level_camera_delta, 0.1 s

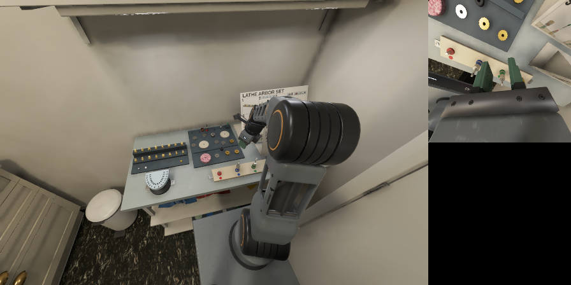R 151 526 469, -14 98 13, 67 0 74, 32. Base. Camera 664, 0 75 67, 100 0 0

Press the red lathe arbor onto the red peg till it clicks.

R464506540501500501500 B500500500
